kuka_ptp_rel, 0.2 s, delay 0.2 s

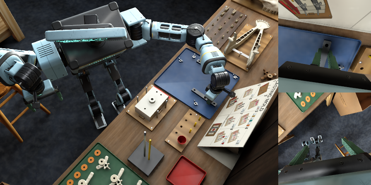R joints 30 131 36 109 138 -97 38, 380 -323 279, 0 0 -100, 0 -100 0, 110. L joints 132 55 -96 72 94 -91 37, 602 449 18, 0 0 -100, 35 -94 0, 22. Torso joints 280. Base. Camera 1021 -187 1201, -47 22 -85, 45 89 -1

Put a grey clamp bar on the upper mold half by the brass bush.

R: PTP_REL {A1 0.06, A2 -0.04, A3 -0.01, A4 0.04, A5 0.00, A6 -0.02, A7 0.02}
L: PTP_REL {A1 0.66, A2 -0.02, A3 0.40, A4 -0.07, A5 0.05, A6 -1.01, A7 -0.02}
L: GRIP(0.0)
